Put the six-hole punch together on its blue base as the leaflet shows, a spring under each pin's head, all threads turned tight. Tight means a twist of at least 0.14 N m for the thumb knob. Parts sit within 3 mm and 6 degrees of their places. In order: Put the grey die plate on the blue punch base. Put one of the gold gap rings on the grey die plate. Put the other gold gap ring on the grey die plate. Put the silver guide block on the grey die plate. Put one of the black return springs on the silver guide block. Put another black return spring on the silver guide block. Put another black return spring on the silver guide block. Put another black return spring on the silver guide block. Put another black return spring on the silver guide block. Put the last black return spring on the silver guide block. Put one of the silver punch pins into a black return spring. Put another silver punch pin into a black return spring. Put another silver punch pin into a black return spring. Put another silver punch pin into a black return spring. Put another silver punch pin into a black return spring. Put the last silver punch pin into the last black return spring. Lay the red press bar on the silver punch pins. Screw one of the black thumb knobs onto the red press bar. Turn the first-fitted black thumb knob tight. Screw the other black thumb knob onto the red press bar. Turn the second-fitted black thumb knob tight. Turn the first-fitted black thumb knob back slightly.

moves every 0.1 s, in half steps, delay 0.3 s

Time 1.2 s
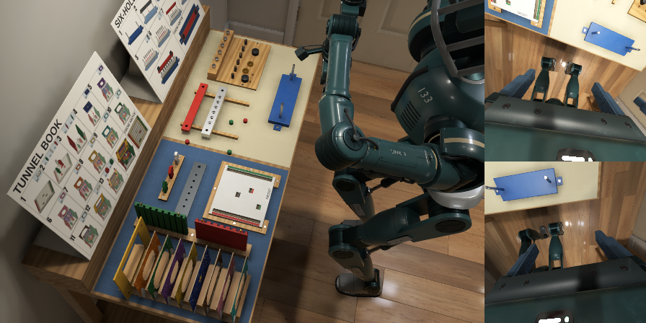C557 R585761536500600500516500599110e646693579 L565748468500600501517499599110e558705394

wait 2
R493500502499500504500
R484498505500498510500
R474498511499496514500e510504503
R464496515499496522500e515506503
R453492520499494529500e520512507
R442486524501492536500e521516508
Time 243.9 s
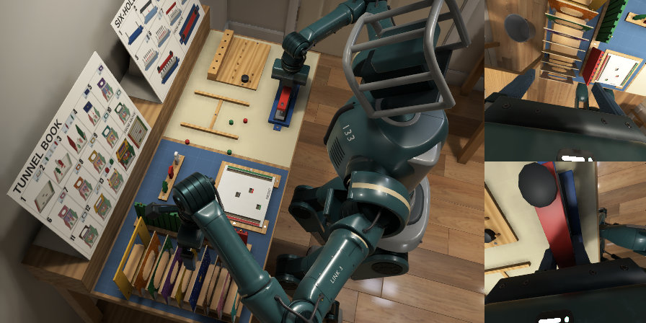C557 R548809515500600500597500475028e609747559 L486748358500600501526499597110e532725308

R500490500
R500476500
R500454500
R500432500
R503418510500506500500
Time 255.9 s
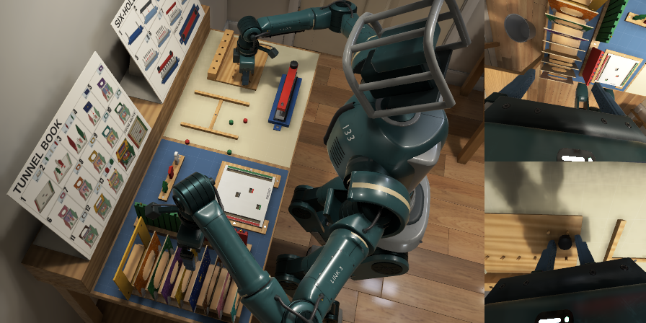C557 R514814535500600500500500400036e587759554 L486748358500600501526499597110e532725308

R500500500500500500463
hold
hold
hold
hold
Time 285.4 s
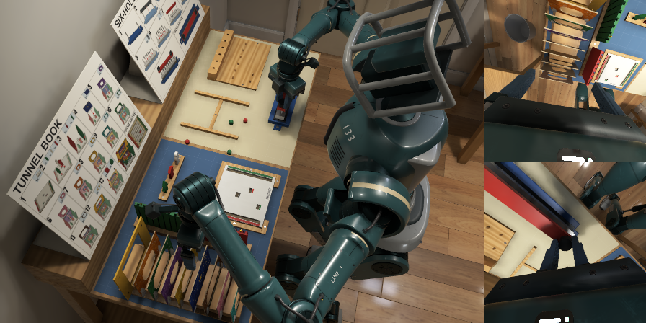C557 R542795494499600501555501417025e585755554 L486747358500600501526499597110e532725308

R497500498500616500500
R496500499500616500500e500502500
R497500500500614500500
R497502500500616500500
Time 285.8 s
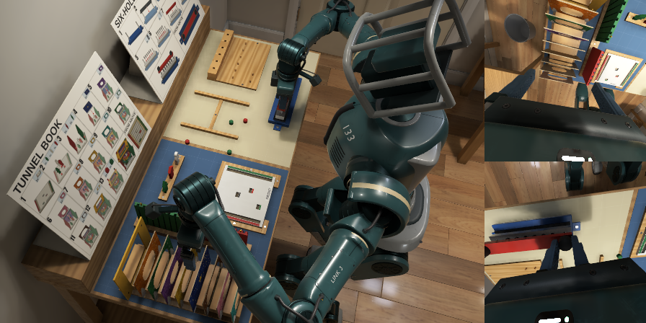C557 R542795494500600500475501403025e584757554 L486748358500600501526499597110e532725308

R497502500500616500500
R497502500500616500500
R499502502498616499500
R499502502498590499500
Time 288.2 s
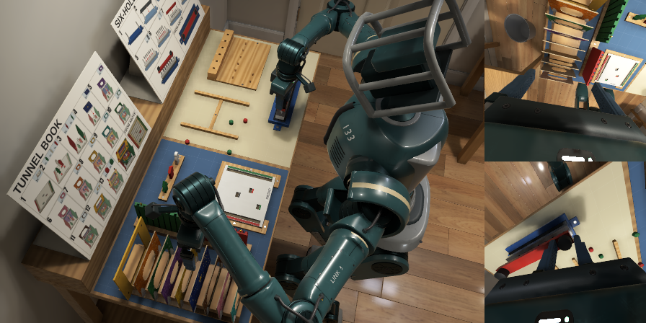C557 R542795494500600500468500405033e585756554 L486748358500600501526499597110e532725308

R500500500500408500500
R500500500500454500500
hold
hold
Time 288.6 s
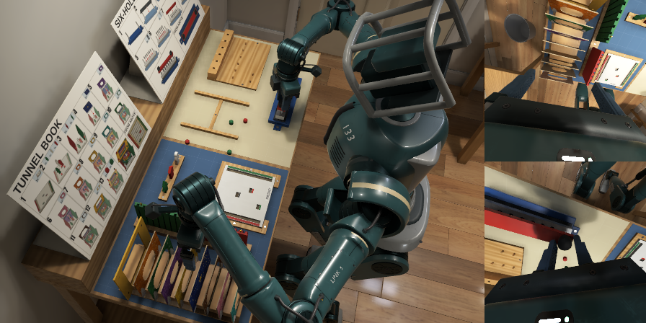C557 R542795494500600500540500408033e585756554 L486748358500600501526499597110e532725308

R500500500500500500467
hold
hold
hold
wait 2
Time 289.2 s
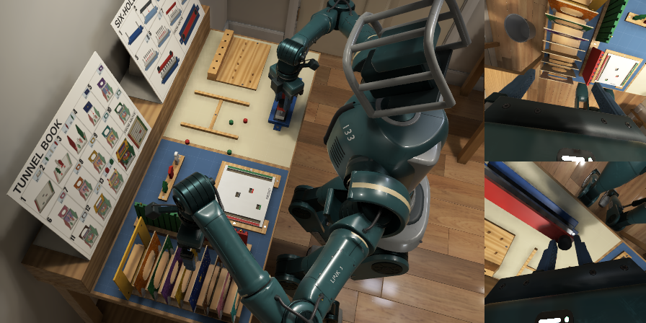C557 R542795494500600500558500419033e585756554 L486748358500600501526499597110e532725308

hold
hold
R500500500500508500500
R500500500500544500500
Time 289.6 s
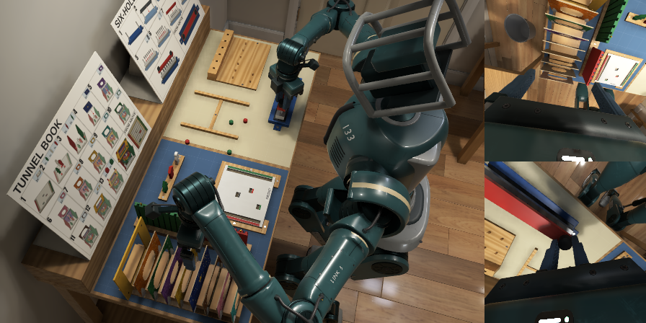C557 R542795494500600500558500418025e585756554 L486748358500600501526499597110e532725308

R500500500500582500500
R500500500500602500500e500498500
R501500498501608498500
R501500498501608498500
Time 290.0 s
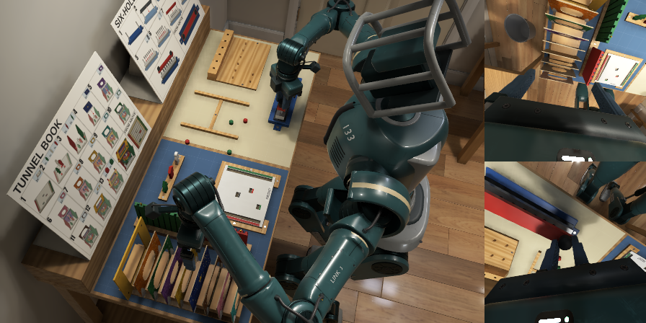C557 R542795494500600500540500408025e585756554 L486748358500600501526499597110e532725308

R501500498500606497500
R501500498498606499500
R501500498500608497500
R500500497500608497500
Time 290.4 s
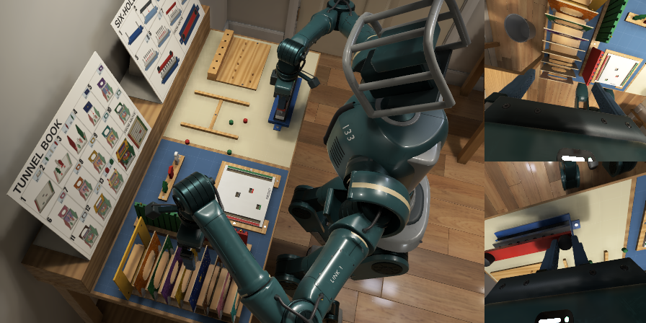C557 R542795494500600500465500406025e585756554 L486748358500600501526499597110e532725308

R500500497501600498500
R500500497500564500500
hold
R500500497498504499500
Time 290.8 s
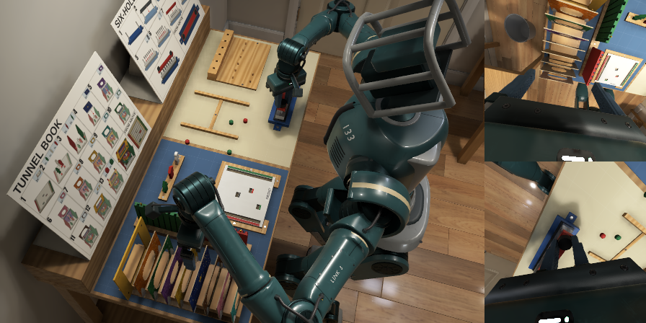C557 R542795494500600500410500457025e585758554 L486747358500600501526499597110e532725308

hold
R500500497498502499500
R500500497498520499500
R500500497498536499500
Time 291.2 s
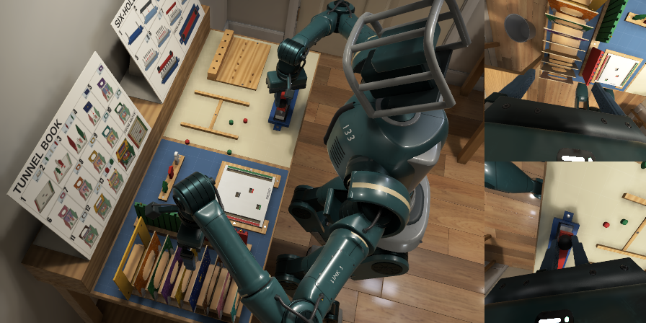C557 R542795494499600500403500476025e585758554 L486748358500600501526499597110e532725308

R500500497498530499500
hold
hold
hold
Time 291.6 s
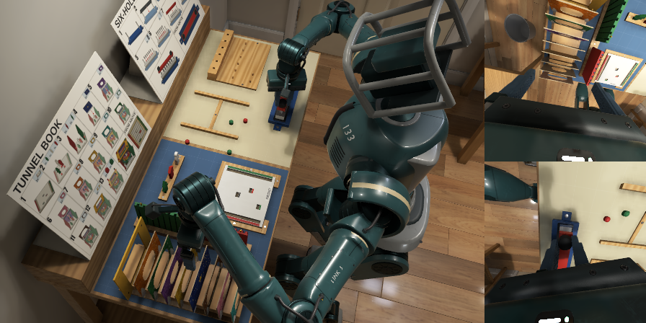C557 R542795494499600500400499493025e585758554 L486748358500600501526499597110e532725308

R500500497498520499500
R500500497498538499500
R500500497498530499500
hold
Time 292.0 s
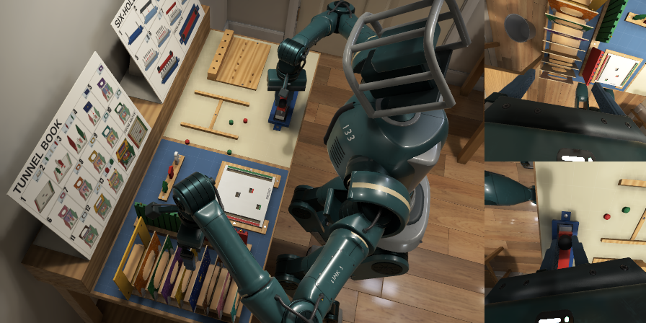C557 R542795494499600500400499497025e585758554 L486748358500600501526499597110e532725308

hold
R500500497498520499500
R500500497500538497500
R500500497500530497500
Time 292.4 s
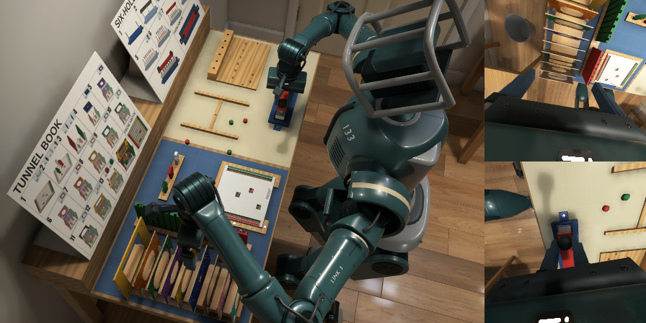C557 R542795494499600500401499514025e585759553 L486748358500600501526499597110e532725308

R500500497498512499500
hold
hold
R500500497498498499510
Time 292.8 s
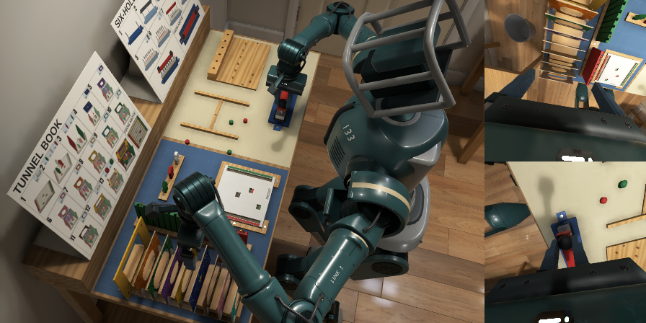C557 R542795494499600501405499532025e585759553 L486748358500600501526499597110e532725308

R500500497498498499508
R498500499
hold
R500500500500492500500
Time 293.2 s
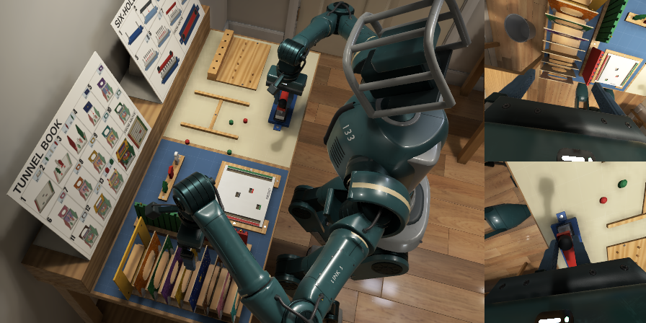C557 R542795494500600500405500533033e585759553 L486748358500600501526499597110e532725308

R500500500500452500500
R500500500500408500500
R500500500499384502500
R500500500499380502500e502484507
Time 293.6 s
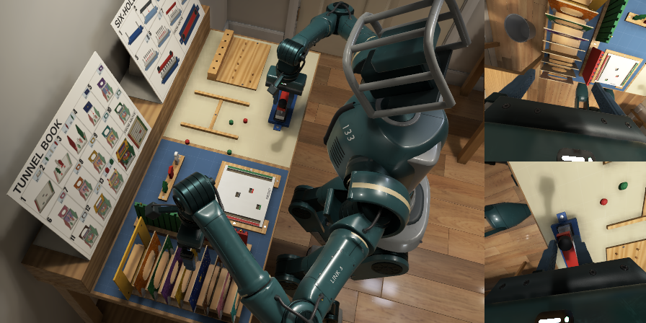C557 R542795494500600500404500527033e585759553 L486748358500600501526499597110e532725308

R500500500500380503500
R500500500500380503500
R500500500499378502500
R502500501500378500500
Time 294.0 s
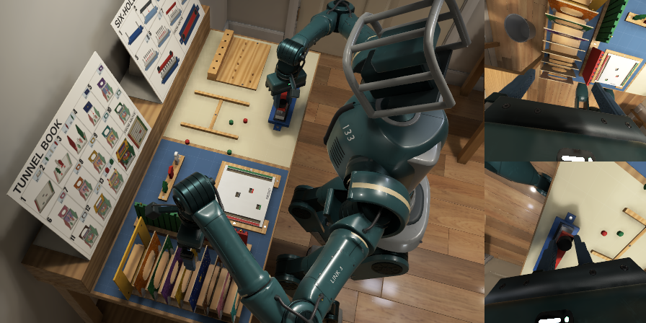C557 R542795494500600500414500448033e585758554 L486748358500600501526499597110e532725308

R502500501502380501500
R500500500500380503500
R500500500499380502500
R499500502499380502500
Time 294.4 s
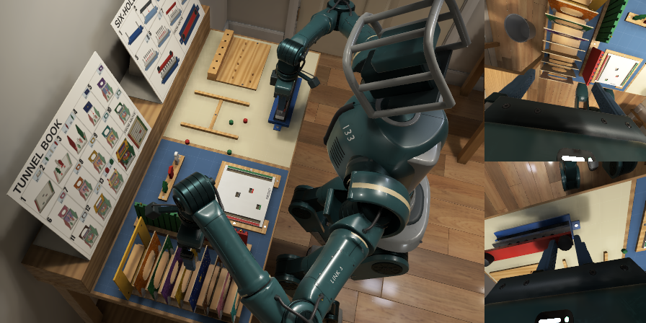C557 R542795494500600500485500401033e585756554 L486748358500600501526499597110e532725308

R499500502500380500500
R500500500500380500500
R500500500499378502500e502486504
R500500500499380502500
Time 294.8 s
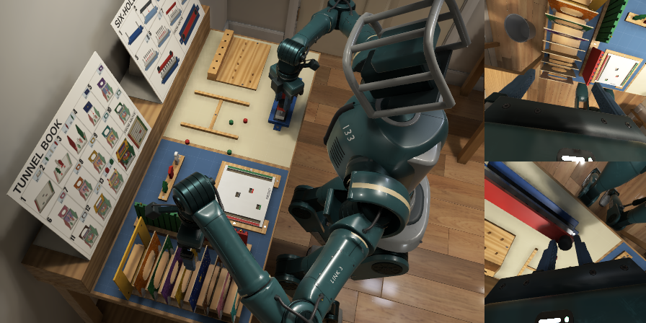C557 R542795494500600500574500432033e585755554 L486748358500600501526499597110e532725308

R500500500500380503500
R501500498502388501500
R502500501500428500500
R500500500500472500500
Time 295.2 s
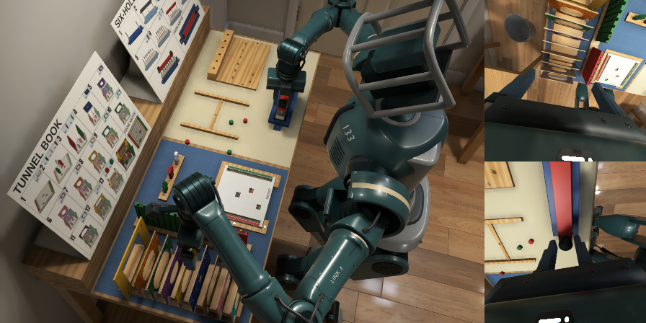C557 R542795494500600500600500502033e585753555 L486748358500600501526499597110e532725308

hold
R500500500500500500500
hold
hold
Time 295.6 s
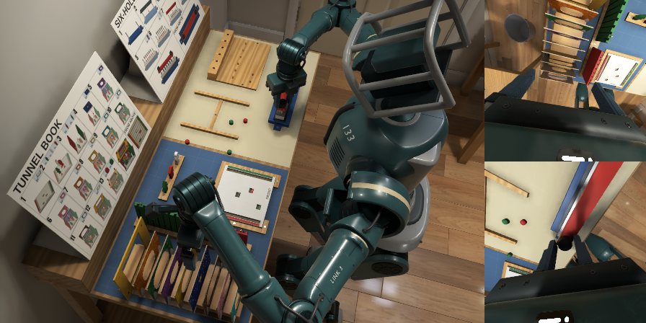C557 R542795494500600500590500544033e585753555 L486748358500600501526499597110e532725308

R500500500500500500467
hold
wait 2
R500500500500506500500
R500500500500536500500
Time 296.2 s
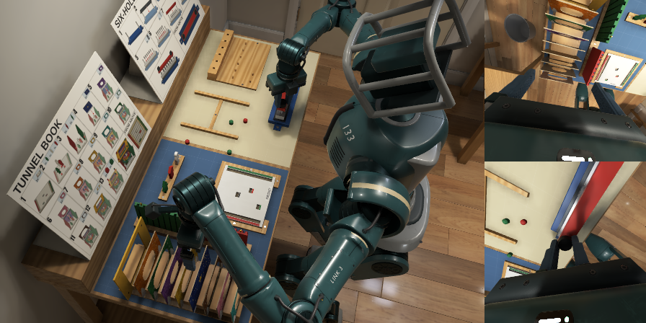C557 R542795494500600500590500544025e585753555 L486748358500600501526499597110e532725308

R500500500498570499500
R500500500498586499500
R500500500500590497500
R500500500501590498500
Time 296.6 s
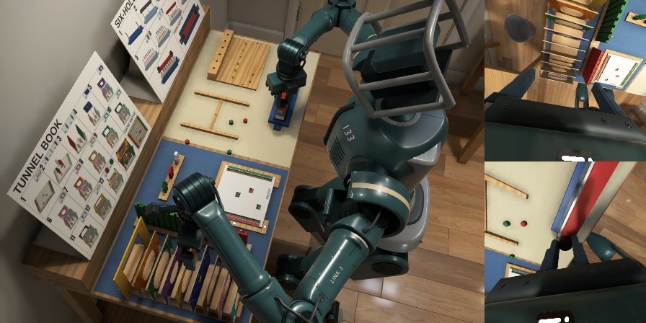C557 R542795494500600500596500528025e585754555 L486748358500600501526499597110e532725308

R500500500501584498500
R500500500500552497500
R500500500498520499500
hold
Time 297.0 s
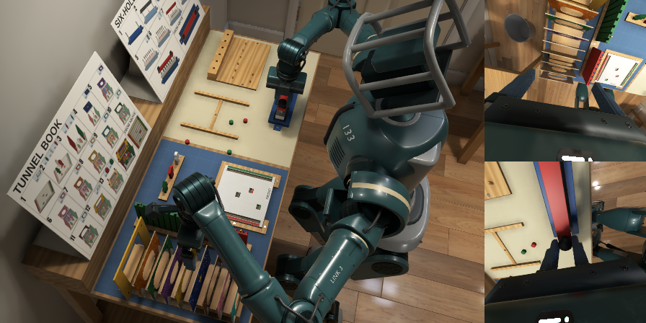C557 R542795494499600500596501472025e585754555 L486748358500600501526499597110e532725308

hold
R500500500500536500500
R500500500500572497500
R500500500500590497500
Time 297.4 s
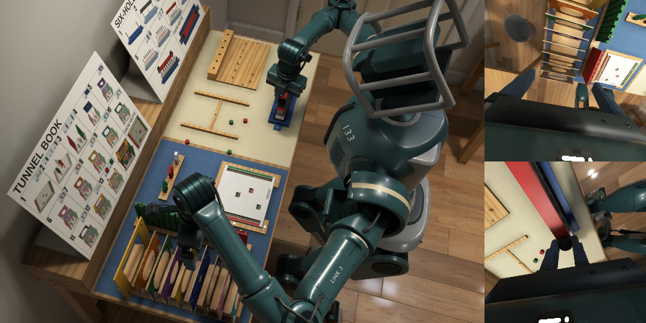C557 R542795494500600500587500450025e585755555 L486748358500600501526499597110e532725308

R500500500500590497500
R500500500498590499500
R500500500498584499500
R500500500500556500500
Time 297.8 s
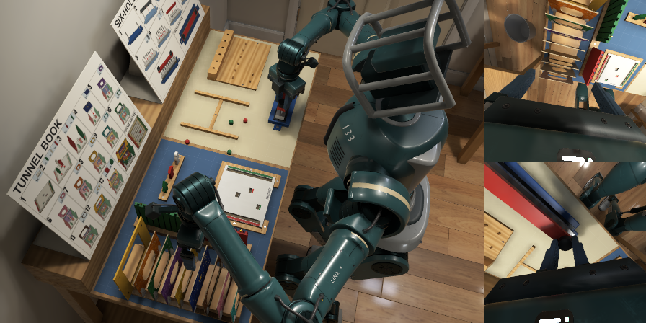C557 R542795494500600500559500419025e585756554 L486748358500600501526499597110e532725308

hold
R499500502500506500500
hold
R499500502500496500500
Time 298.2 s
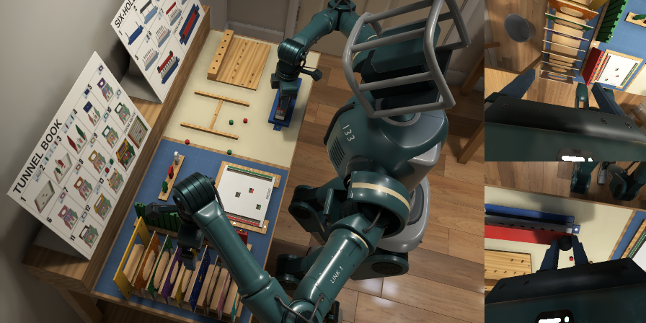C557 R542795494500600500510500400025e585756554 L486748358500600501526499597110e532725308

R499500502500458500500e499490502
R499500502500414500500
R500500500500390500500
R500500500500382503500
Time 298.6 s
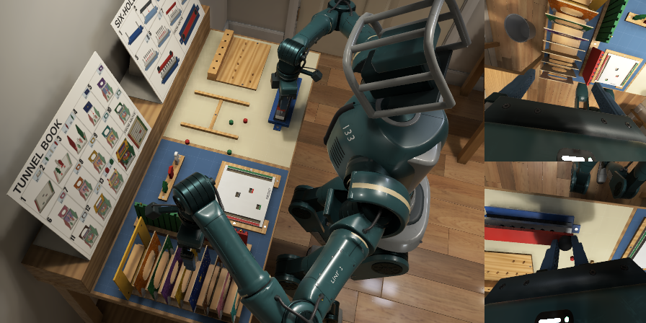C557 R542795494500600500512500401024e585756554 L486748358500600501526499597110e532725308

R500500500500382503500
R500500500499384502500
R500500500500386500500
R500500500502386501500
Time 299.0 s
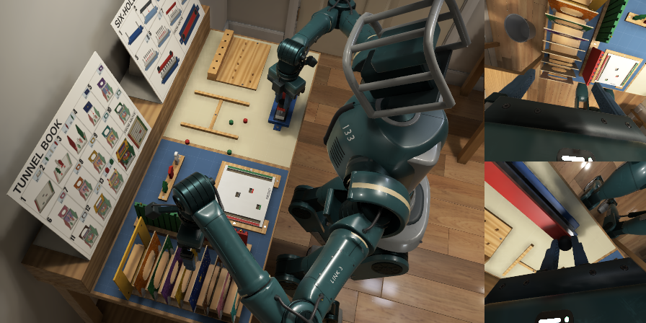C557 R542795494500600500577500437024e585755555 L486748358500600501526499597110e532725308

R500500500500384503500
R500500500499384502500e502486504
R500500500499384502500
R500500500499384502500
